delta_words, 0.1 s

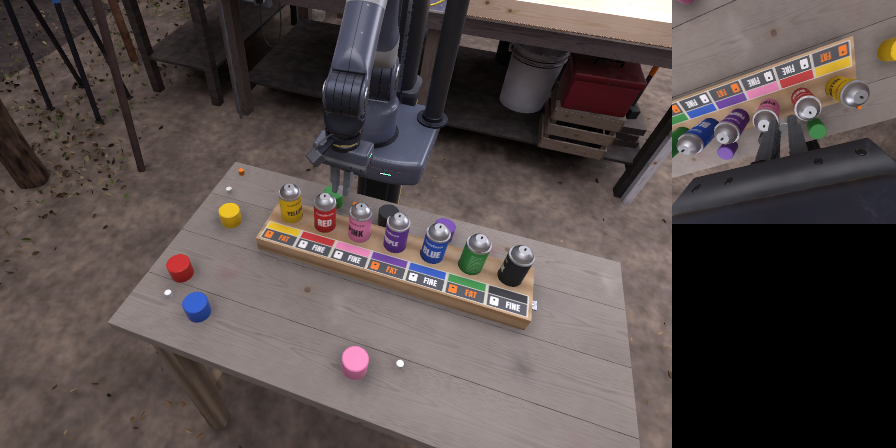R 21 623 649, -1 100 0, -93 -1 36, 13. Base. Camera 820, 1 75 66, 100 -2 0

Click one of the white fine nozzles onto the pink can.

R right 37 down 3 away 1 tipaway 0 close 7 B500500500
